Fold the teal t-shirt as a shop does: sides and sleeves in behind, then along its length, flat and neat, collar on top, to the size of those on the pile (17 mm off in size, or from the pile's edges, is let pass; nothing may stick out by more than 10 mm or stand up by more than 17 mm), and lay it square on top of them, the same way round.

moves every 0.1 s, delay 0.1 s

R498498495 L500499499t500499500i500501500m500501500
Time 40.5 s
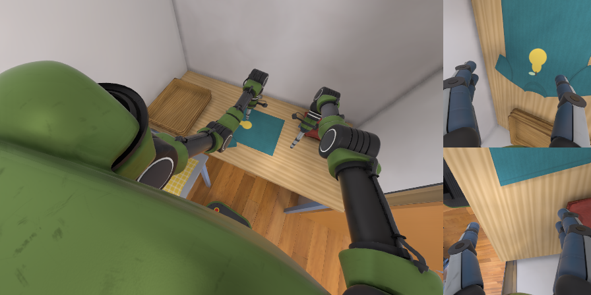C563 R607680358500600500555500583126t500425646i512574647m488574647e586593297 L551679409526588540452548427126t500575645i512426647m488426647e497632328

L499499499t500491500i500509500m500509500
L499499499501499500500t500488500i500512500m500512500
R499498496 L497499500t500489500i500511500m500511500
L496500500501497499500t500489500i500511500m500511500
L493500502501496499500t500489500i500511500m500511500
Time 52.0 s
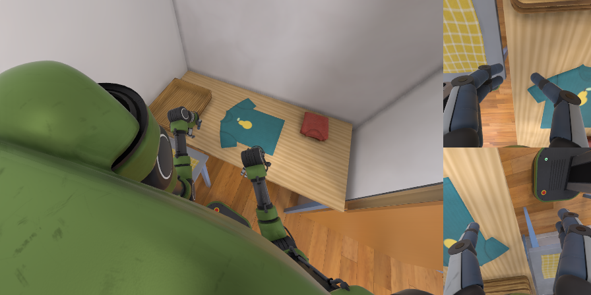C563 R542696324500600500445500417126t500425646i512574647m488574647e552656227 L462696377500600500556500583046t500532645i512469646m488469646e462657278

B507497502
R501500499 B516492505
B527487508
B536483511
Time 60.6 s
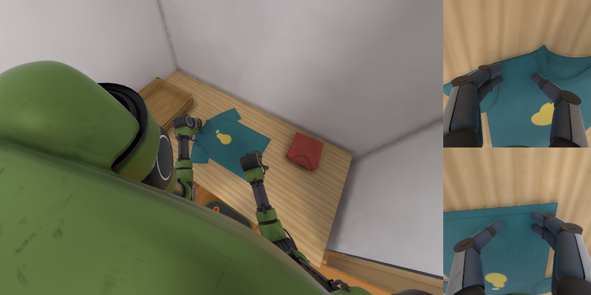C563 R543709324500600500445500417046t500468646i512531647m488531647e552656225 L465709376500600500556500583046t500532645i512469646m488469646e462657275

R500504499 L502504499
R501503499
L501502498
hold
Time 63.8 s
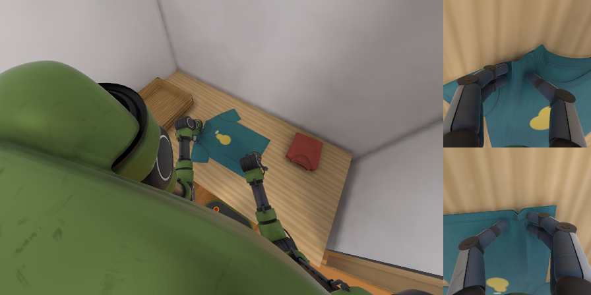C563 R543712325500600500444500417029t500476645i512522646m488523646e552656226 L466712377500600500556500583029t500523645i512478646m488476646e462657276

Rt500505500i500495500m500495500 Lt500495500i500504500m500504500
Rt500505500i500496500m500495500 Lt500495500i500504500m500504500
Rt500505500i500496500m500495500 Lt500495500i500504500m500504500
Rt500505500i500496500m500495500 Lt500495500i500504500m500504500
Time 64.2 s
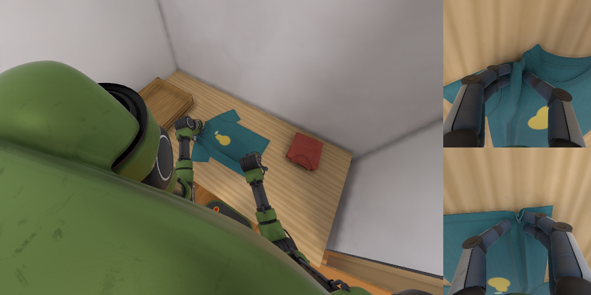C563 R543712324500600500444500417018t500482645i512517646m488517646e552656225 L466712377500600500556500583020t500518645i512482646m488481646e462657276

R500503499t500505500i500496500m500495500 Lt500496500i500504500m500504500
Rt500505500i500496500m500495500 Lt500496500i500504500m500504500
Rt500505500i500496500m500495500 Lt500496500i500504500m500504500
R500502498t500505500i500496500m500495500 Lt500496500i500504500m500504500
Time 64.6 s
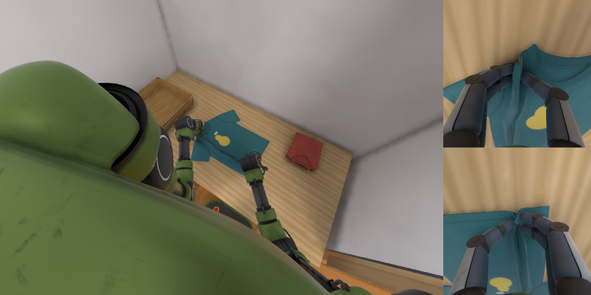C563 R543712325500600500444500417008t500487645i512513646m488512646e552656226 L466712377500600500556500583011t500513645i512486646m488485646e462657276

Rt500505500i500496500m500495500 Lt500496500i500504500m500504500
Rt500505500i500496500m500495500 Lt500496500i500505500m500504500
Rt500501500i500495500m500495500 Lt500496500
Ri500495500m500494500 Lt500498500i500505500m500504500
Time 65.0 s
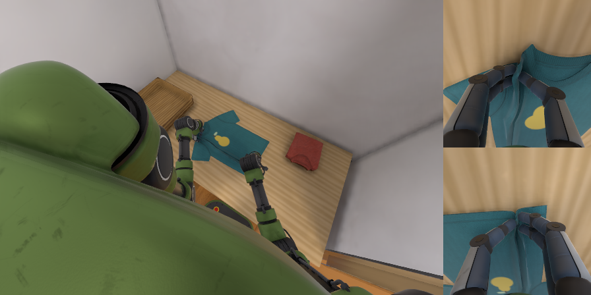C563 R543712325500600500444500417002t500490646i512510647m488509647e552656226 L466712377500600500556500583003t500510645i512490647m488489646e462657276

Ri500494499m500496499 Lt500501500i500505500m500504500
Ri500494499m500499499 Li500506500m500505500
Ri500494499m500499499 Li500507499m500505500
Ri500494499 Li500507499m500505500
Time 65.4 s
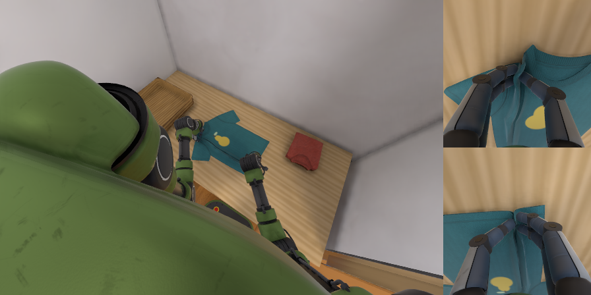C563 R543712325500600500444500417001t500489646i512507647m488508647e552656226 L466712377500600500556500583002t500512646i512494648m488492647e462657276

Rt500504499i500497499m500497499 Li500501499m500506500
Rt500513494i500491495m500490496 Lt500499500m500506500
R501502499t500521489i500484492m500484492 Lt500493497i500507497m500506497
R501502499t500524486i500481490m500481490 L500503500t500484493i500515494m500511494
R501502499 Lt500477487i500521490m500517490
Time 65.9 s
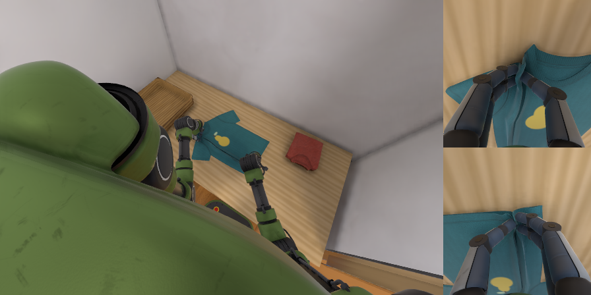C563 R543712325500600500444500417000t500490645i512505647m488506647e552656226 L465712377500600500556500583001t500513646i512494647m488495647e462657276

L500502499t500476487
R501503499t500522488
hold
L500503499
hold
R501502498
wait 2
R500503499
hold
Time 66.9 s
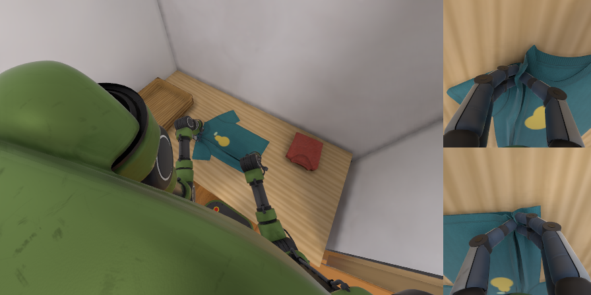C563 R543712325500600500444500417000t500491645i512505646m488505646e552657226 L466712377500600500556500583000t500512645i512495647m488495646e462657276

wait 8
R501502499
hold
hold
hold
L500502499
R501501499 L500501499
R501498499 L501498500
R502495500 L501495501
R503490502 L502490503500499500500
R505486504m500484492 L502485504
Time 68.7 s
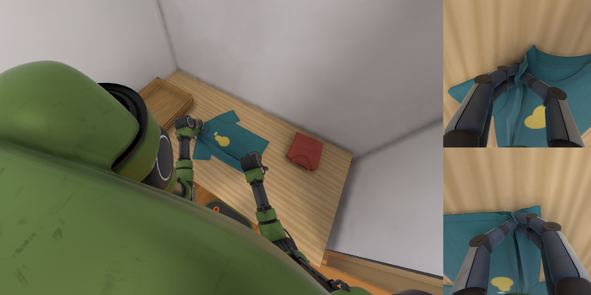C563 R543711324500600500444500417000t500491645i512505646m488504645e552656225 L466711377500600500556500583000t500512645i512495647m488495646e462657276

R506482506 L504481506
R508480508 L506479509
R509479511 L509479512
R510480513 L510479514
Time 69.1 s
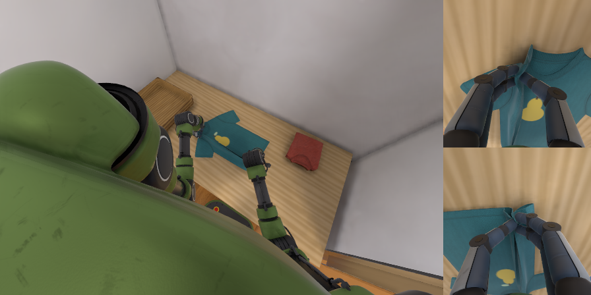C563 R546705327500600500444500417000t500491645i512505646m488503645e552656227 L467705380500600500555500583000t500512645i512495647m488495646e462657278

R511480515 L510480515
R511480514 L510479515
R511480515 L510480515
R511480514 L511479515
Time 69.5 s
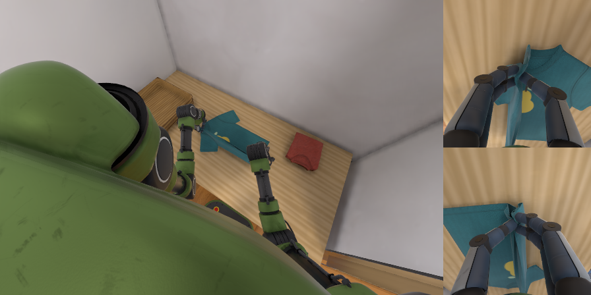C563 R549698332500600500444500417000t500491645i512505646m488503645e552655232 L471698385500600500555500583000t500512645i512495647m488495646e462657284

R511480515 L511480514
R511480515 L510479515
R511480515 L510480515
R511480514 L510479515
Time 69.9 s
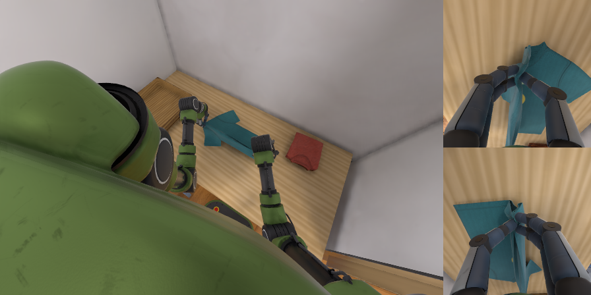C563 R553691338500600500444500417000t500491645i512505646m488503645e552654238 L474691390500600500556500583000t500512645i512495647m488495646e463656291

R511479514 L511479515
R511480514 L511479514
R511479514 L511479514
R511480514 L510480514
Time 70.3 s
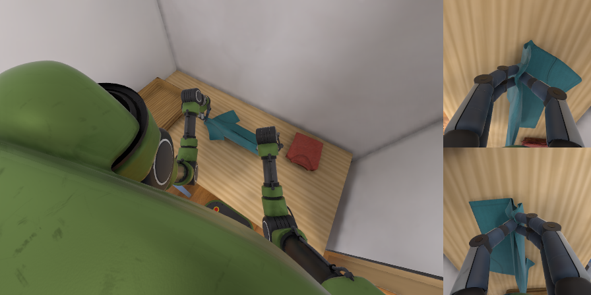C563 R557684343500600500444500417000t500491645i512505646m488503645e552652244 L478684396500600499555500583000t500512645i512495647m488495646e464654298

R511480514 L510480515
R511480514 L510479515
R511480514 L510479515
R511480514 L510480514
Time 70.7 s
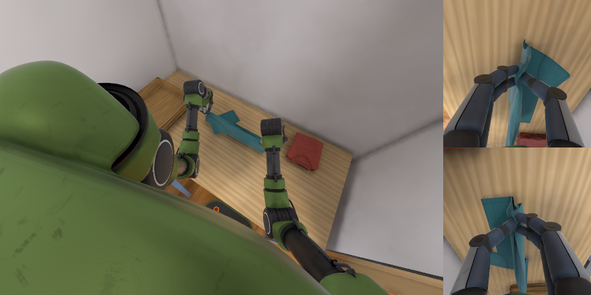C563 R560678348500600500444500417000t500491645i512505646m488503645e553650251 L482677401500600500556500583000t500512645i512495647m488495646e465652305

R510482512 L509482513
R508484511 L508484511
R506487508 L507487508
R505490506 L505489506
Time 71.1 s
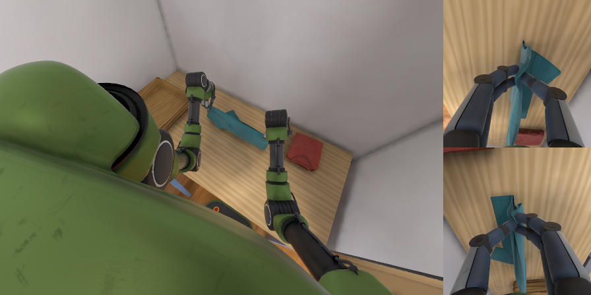C563 R563672353500600500444500417000t500491645i512505646m488503645e554647257 L485672406500600499556500583000t500512645i512495647m488495646e466650312

R504494503 L503493503
R502496501
L501497500
hold
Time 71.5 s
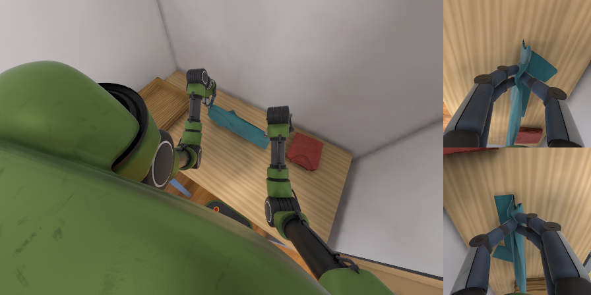C563 R564670355500600500444500417000t500491645i512505646m488503645e554645259 L486670408500600499555500583000t500512645i512495647m488495646e467648314

L500498499
R501499499
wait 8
R500500498 L500499498
R500500497 L500500498501500500500
R499501497 L499500497
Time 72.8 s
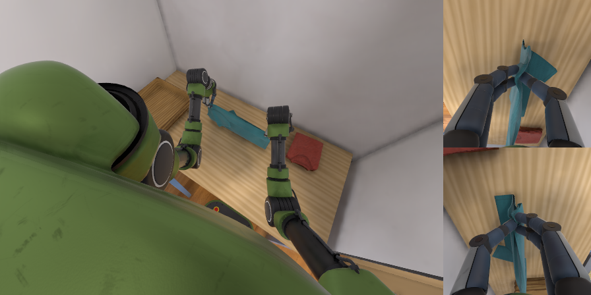C563 R565670355500600500444500417000t500491645i512505646m488503645e554645259 L486670408500600500556500583000t500512645i512495647m488495646e467648314

R499501496501500499500 L499501496
R498503495 L498503495501500499500
R497504493502500499500 L497505493502500499500
R496506491502500499500 L495506492502500498500
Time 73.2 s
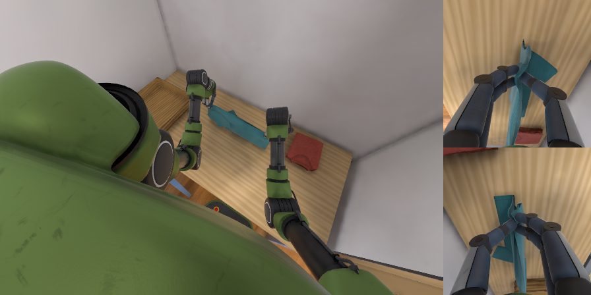C563 R564671354501600501444501417000t500491645i512505646m488503645e554646258 L485671407501600501556499583000t500512645i512495647m488495646e466649312

R495508490503500498500 L495507490503500498500
R494510488503500498500 L494509489503500498500
R493511487503500498500 L493511487503500498500
R492512486503500498500 L492512487504500498500
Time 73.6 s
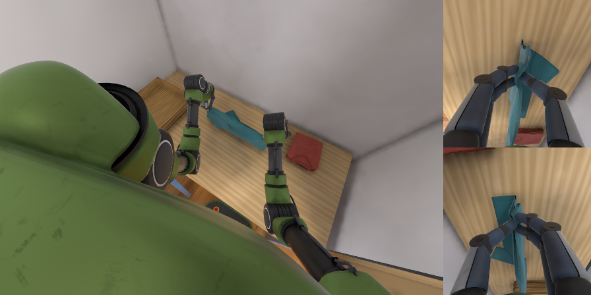C563 R562673351503600503444504417000t500492644i512505646m488503645e553648254 L484673404503600503556496583000t500512645i512495647m488495646e465651308

R492513486503500497500 L491512486504500498500
R492513486504500497500 L491513485504500498500
R492513485504500498500 L491512485504500498500
R492513485504500498500 L492513486504500498500
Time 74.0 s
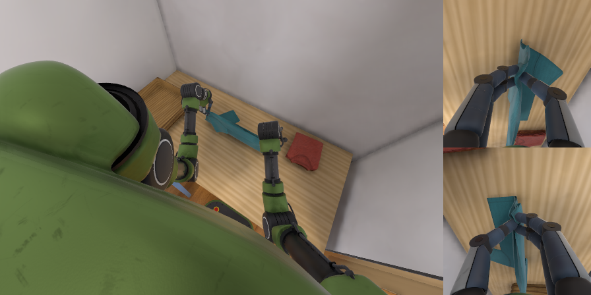C563 R560678347506600507444509417000t500492644i512505646m488503645e552651247 L481678400505600508555491583000t500512645i512495647m488495646e464654300

R492513485504500498500 L492513486504500498500
R492513485504500497500 L492513486504500497500
R492513485504500497500 L491513486504500497500
R492513486504500497500 L491513486504500497500
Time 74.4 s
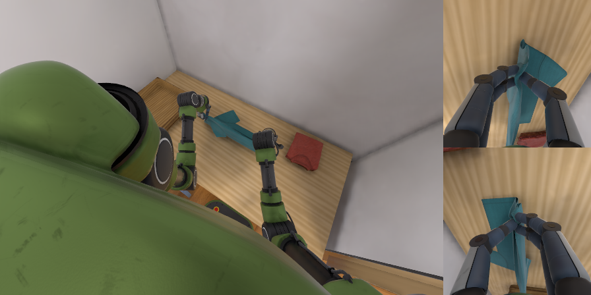C563 R557683343508599512445514418000t500492644i512505646m488503645e551654239 L478683396508599512555485582000t500512645i512495647m488495646e462656292

R492514485504500498500 L491513485504500498500
R492514486504500498500 L492513486504500498500
R492514485504500497500 L492513486504500498500
R492513486504500497500 L492513486504500497500
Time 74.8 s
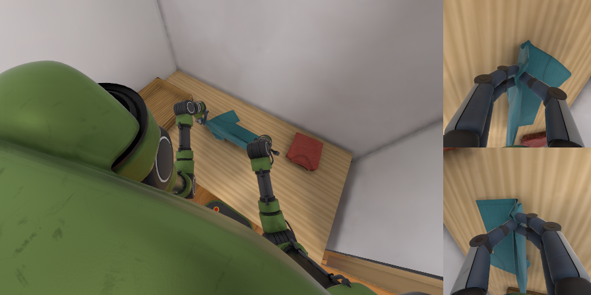C563 R554687338511598517445520419000t500492644i512505646m488503645e552655232 L475687391511598517555480581000t500512645i512495647m488495646e462657284

R492513486504500497500 L492513486504500497500
R492513486504500498500 L491513486504500497500
R492514486504500498500 L491514486504500498500
R492514486504500497500 L491514486505500498500
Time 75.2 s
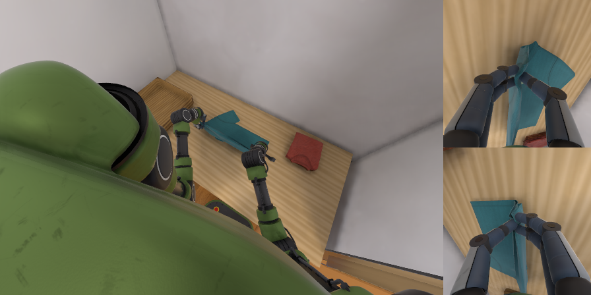C563 R551692334515597521446526420000t500492644i512505646m488503645e552656225 L472692387515597521554474580000t500512645i512495647m488495646e462657276

R492514485504499497500 L492513486505500498500
R492513485504500497500 L492513486504500497500
R492514485504500498500 L491513486504500497500
R491513486504500498500 L491513486504500497500
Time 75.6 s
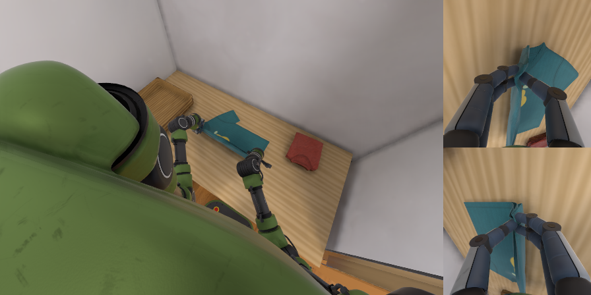C563 R548697330518595526447531421000t500492644i512505646m488503645e553657219 L469697383517595526553469579000t500512645i512495647m488495646e463657269

R492514486503500498500 L491513486504500498500
R491513486503500498500 L491512486503500498500
R492513485503500498500 L491512486503500498500
R491512485503500498500 L491512486
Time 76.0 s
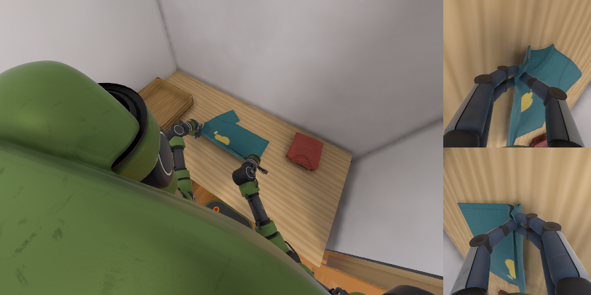C563 R545702326520593530448536423000t500492644i512505646m488503645e554657214 L466702379520593530552463577000t500512645i512495647m488495646e465656264

R492512486503500498500 L492512486503500499500
R493511487 L493511487503500499500
R494510488502500499500 L493509488
R494507490502500499500 L494508490502500499500
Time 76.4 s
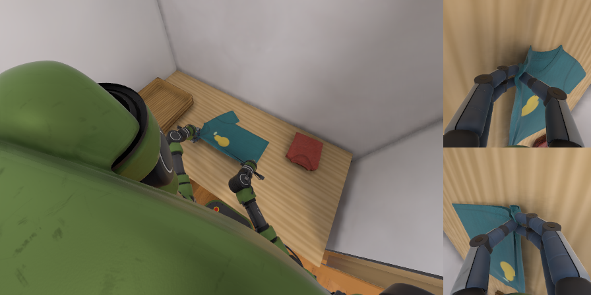C563 R542706321523592533449540424000t500492644i512505646m488503645e556657211 L463706374522592533551460576000t500512645i512495647m488495646e467656260

R495506492 L495507492
R496505494501500499500 L496505494501500499500
R498504495 L497502496501500499500
L498501497
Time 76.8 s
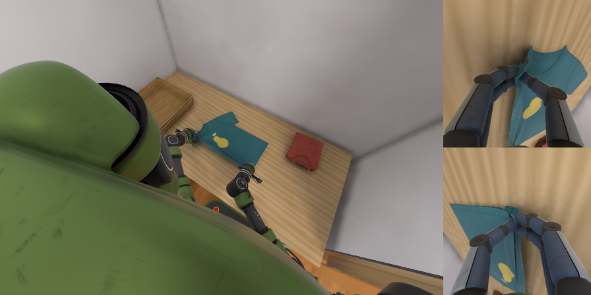C563 R540709319524591535449542425000t500492644i512505646m488503645e557657209 L462709371523591535551458575000t500512645i512495647m488495646e469655258

R499501497
hold
hold
hold
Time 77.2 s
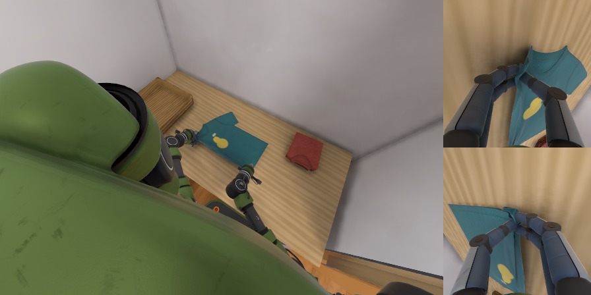C563 R540710318524591535450542425000t500492644i512505646m488503645e557657209 L461710371524591535551458575000t500512645i512495647m488495646e469655258

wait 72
Rt500518490i500485492m500488494 Lt500480489i500517491m500514493
Rt500504496i500500497m500503498 Lt500494496i500502497m500500498
Rt500484500i500518500m500517501 Lt500512500i500483500m500482501
Rt500476502i500525501m500523502 Lt500520501i500480500m500481501
Rt500474502i500524501m500526502 Lt500523501i500478500m500476500
Rt500487501i500514500m500517501 Lt500513500i500484500m500485500
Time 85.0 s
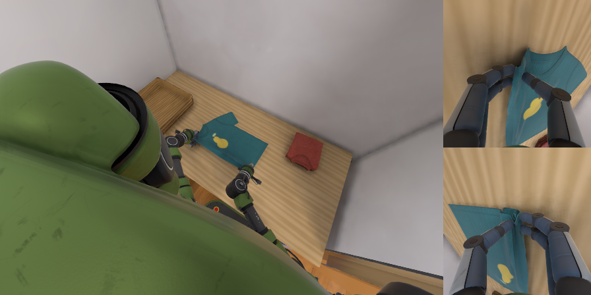C563 R540710318524591535450542425020t500480645i512518646m488516646e557657209 L461710371524591535551458575020t500521645i512484647m488483647e469655258

Rt500496500i500505500m500508500 L500500499t500504500m500492500
Li500496500
Ri500502500 L500500498i500498500
Rm500502500
R499500498 L499499497i500498500m500498500
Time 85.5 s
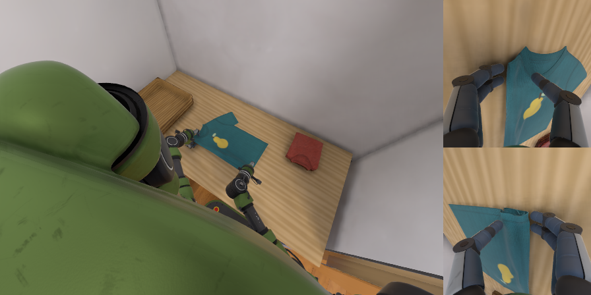C563 R540709318524591535450542425045t500467646i512530646m488530646e557657209 L461710371524591535551458575045t500533646i512470646m488470646e469655258

R499499497501500500500m500503501 L499499497m500497501
R498499497i500503501 L498499497i500497501
R498498496 L498498496
R497498496i500501500 L497498495i500499500
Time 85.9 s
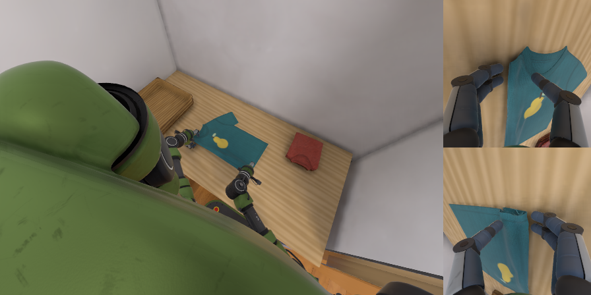C563 R539709317524591535449543425047t500467646i512531646m488531647e558657209 L460709370524591535551458575046t500533646i512469647m488469647e469655258

R497498495m500502500 L497498494m500498500
R497497496i500499500 L497497495
R498497497m500499500 L498497497m500500499
R499495498499500501500 L499495498499500500500i500501500m500501500
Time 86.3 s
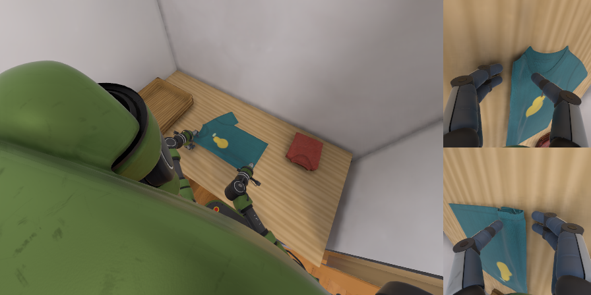C563 R538709316524590535450543425048t500467646i512532647m488533647e558657208 L460709369524591535551458575048t500533646i512468646m488467647e470655257

R500493499 L500492499498500501500
R500488500498500502500 L500488500498500502500m500501500
R500484500497500502500 L501483500497500502500
R501480501496500502500 L501480501497500502500
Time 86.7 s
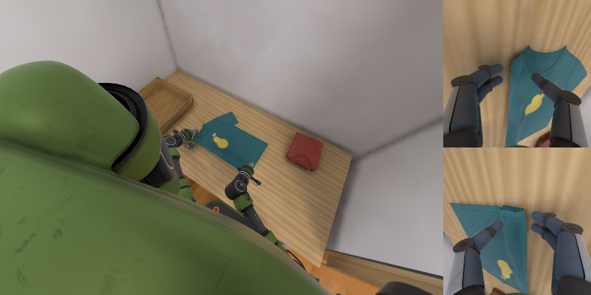C563 R538706316522591534449540424047t500467646i512531647m488531647e558657208 L459706369522592534551460576047t500533646i512469646m488468647e470655257

R502479502496500503500 L502478502496500503500
R504481505496500503500 L504481505496500503500
R506485509496500503500 L507485508495500503500
R509490513496500503500 L509490513495500503500
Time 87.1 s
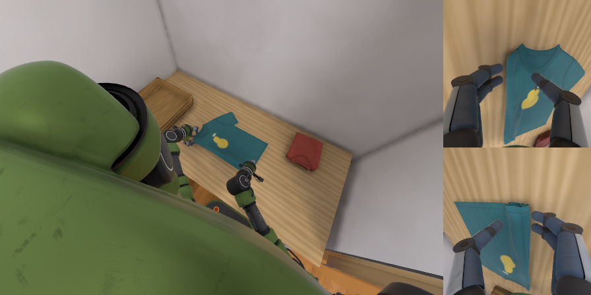C563 R539699317519594529448535422047t500467646i512531647m488531647e557657209 L460699370519594529552465578047t500533646i512469646m488469647e469655258

R511494516495500503500 L511494516495500503500
R513497519495500503500 L513497518496500503500
R513498520495500503500 L514498519496500503500
R514499520496500503500 L514499520496500503500
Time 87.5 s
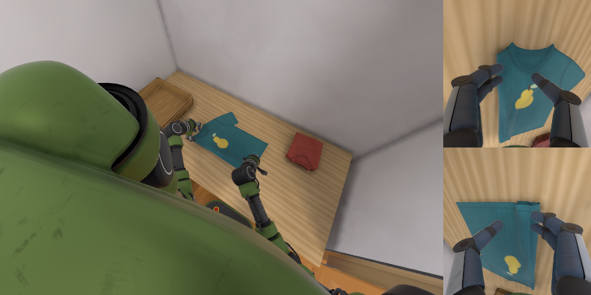C563 R543697324515596523446527420047t500467646i512531647m488531647e554657216 L465697376515596523554473580047t500533646i512469646m488469647e465657265

R514500520496500503500 L514499520496500503500
R514499520496500503500 L514499520496500503500
R514499520496500503500 L515499520495500503500
R514499520496500502500 L515500520495500503500
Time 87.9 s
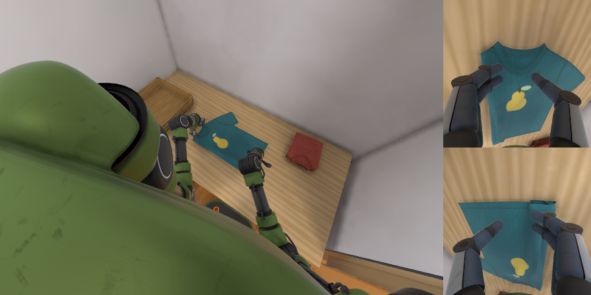C563 R548697331511598517445521419047t500467646i512531647m488531647e552657223 L470698383511598517555479581047t500533646i512469646m488469647e463657274

R514500520496500502500 L515499520496500503500
R514500520496500503500 L514500519496500503500
R514500520496500503500 L514499520496500503500
R514499520496500503500 L514499520496500503500
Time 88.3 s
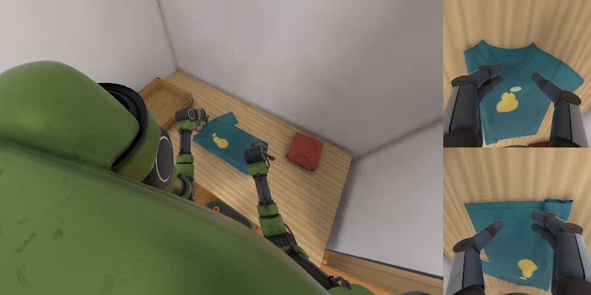C563 R552698337509599513445515418047t500467646i512531647m488531647e552656229 L474698389508599513555485582047t500533646i512469646m488469647e462657281

R514499520496500503500 L515499520496500503500
R514499520495500503500 L515499519496500503500
R514500520495500503500 L515499519495500503500
R514500520496500503500 L514499519495500503500
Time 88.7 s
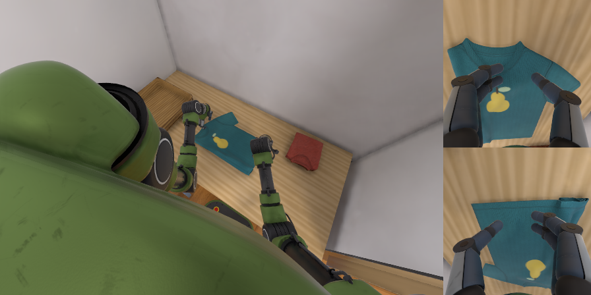C563 R557698344505600507444508417047t500467646i512531647m488531647e552654239 L479698397504600507556492583047t500533646i512469646m488469647e463656291

R514500519496500503500 L514499519496500503500
R512499517497500503500 L512499517497500502500
R510499513497500502500 L510499513497500502500
R507499509 L507499509
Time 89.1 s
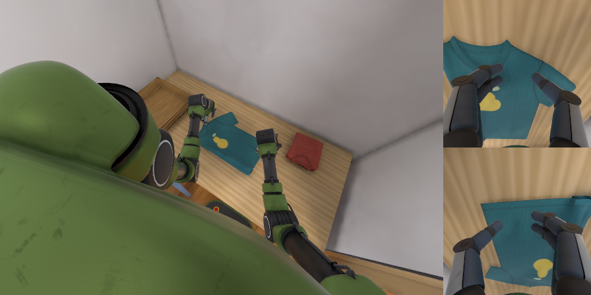C563 R561698351501600502444502417047t500467646i512531647m488531647e553651248 L483698403501600502556498583047t500533646i512469646m488469647e465653301

R505499505499500501500 L505499505
hold
R501499500
hold
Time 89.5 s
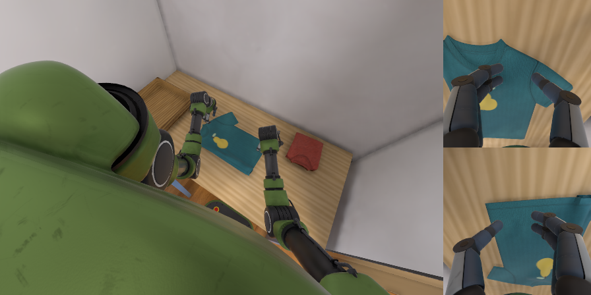C563 R563698353500600500444500417047t500467646i512531647m488531647e554649252 L485698405500600500556500583047t500533646i512469646m488469647e465652305

hold
R500500499 L500500499
R500502499 L500501499
R500506499 L500505499
R500509498 L500508499
R500511498 L500511499
